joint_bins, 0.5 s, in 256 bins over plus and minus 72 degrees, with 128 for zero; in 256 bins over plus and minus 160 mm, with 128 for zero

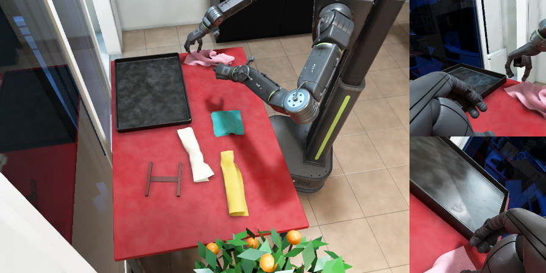R joints 60 18 -80 63 47 -38 31, 639 -23 68, 3 10 -99, 90 42 7, 30, tips 13 18 105, 20 61 105, 6 61 105, -8 34 55, -18 33 50. L joints 26 69 -59 122 18 -21 86, 455 171 143, 14 -59 -80, -98 5 -20, 25, tips 13 -21 104, 20 -58 105, 5 -58 105, -9 -34 56, -18 -33 50. Torso joints 760. Base. Camera 293 1263 1161, 13 -58 -81, -97 -23 1

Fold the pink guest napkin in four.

128 123 127 119 132 129 123 96 128 128 128 128 128 128 128 128 128 128 128 128 128 128 128 128 128 128 128 128 128 128 80 128 128 128 128 128 128 128 128 128 128 128 128 128 128 128 128 128 128 128
